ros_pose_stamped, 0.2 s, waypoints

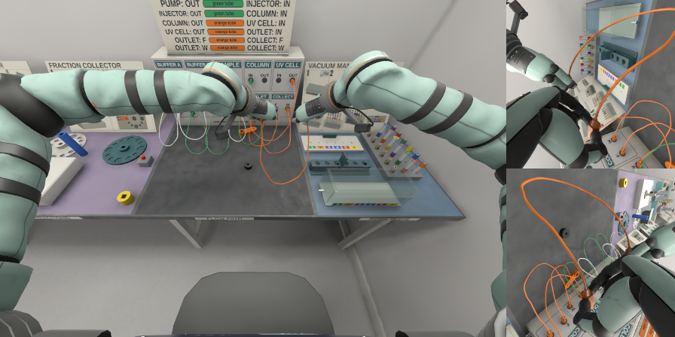R 537 -151 1101, 71 -21 -67, 1 95 -30, 4, tips 15 27 91, 15 48 92, 6 38 53. L 537 -25 1102, 71 3 -70, 0 100 4, 3, tips 15 -27 91, 15 -49 92, 6 -38 52. Base. Head 0 46. Camera 116 0 1392, 63 0 -78, 0 -100 0
right_pose: {position: {x: 0.5366, y: -0.1511, z: 1.1009}, orientation: {x: -0.055, y: 0.911, z: -0.141, w: 0.383}}
right_gripper: {position: 0.0037}
right_thumb: {thumb_x: 0.0152, thumb_y: 0.0266, thumb_z: 0.0909}
right_index: {index_x: 0.0153, index_y: 0.0479, index_z: 0.0922}
right_middle: {middle_x: 0.0056, middle_y: 0.0378, middle_z: 0.0528}
left_pose: {position: {x: 0.5373, y: -0.0254, z: 1.1016}, orientation: {x: 0.007, y: 0.923, z: 0.020, w: 0.385}}
left_gripper: {position: 0.0034}
left_thumb: {thumb_x: 0.0147, thumb_y: -0.0271, thumb_z: 0.0908}
left_index: {index_x: 0.0152, index_y: -0.0485, index_z: 0.0921}
left_middle: {middle_x: 0.0056, middle_y: -0.0376, middle_z: 0.0521}
base: {forward: 0.0000, left: 0.0000, turn_left: 0.000}
head: {pan: 0.001, tilt: 0.802}

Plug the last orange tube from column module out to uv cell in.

right_pose: {position: {x: 0.5391, y: -0.1511, z: 1.0991}, orientation: {x: -0.055, y: 0.912, z: -0.141, w: 0.381}}
right_gripper: {position: 0.0000}
right_thumb: {thumb_x: 0.0157, thumb_y: 0.0347, thumb_z: 0.0870}
right_index: {index_x: 0.0165, index_y: 0.0408, index_z: 0.0889}
right_middle: {middle_x: 0.0055, middle_y: 0.0378, middle_z: 0.0527}
left_pose: {position: {x: 0.5398, y: -0.0254, z: 1.0997}, orientation: {x: 0.007, y: 0.923, z: 0.020, w: 0.383}}
left_gripper: {position: 0.0000}
left_thumb: {thumb_x: 0.0150, thumb_y: -0.0351, thumb_z: 0.0868}
left_index: {index_x: 0.0162, index_y: -0.0415, index_z: 0.0889}
left_middle: {middle_x: 0.0056, middle_y: -0.0377, middle_z: 0.0520}
base: {forward: 0.0325, left: -0.0018, turn_left: -0.002}
